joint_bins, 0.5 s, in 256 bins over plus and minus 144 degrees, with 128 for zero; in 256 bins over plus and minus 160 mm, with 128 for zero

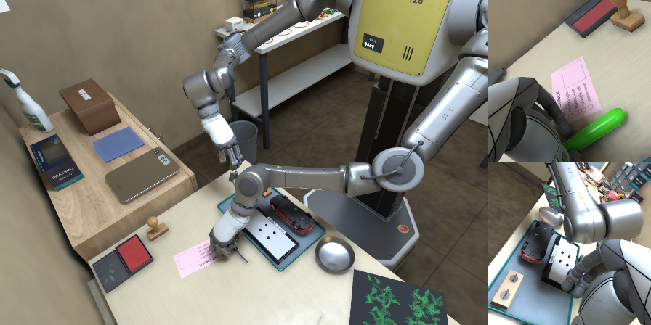R joints 35 48 -35 111 79 -72 -30, 580 -180 152, 0 0 -100, 17 99 0, 44, tips 14 21 134, 26 81 135, 7 81 135, -11 43 71. L joints 47 6 -57 61 13 -65 64, 720 -26 6, -6 0 -100, -100 -1 6, 12, tips 16 -31 122, 18 -71 123, 7 -47 80, -11 -44 72. Torso joints 769. Base. Camera 919 392 777, -40 -59 -70, -77 63 -8

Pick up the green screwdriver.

128 128 128 128 128 128 128 106 128 128 128 128 128 128 128 128 128 128 128 128 128 129 126 129 125 129 131 29 128 128 128 128 128 128 128 128 128 128 128 128 127 128 128 128
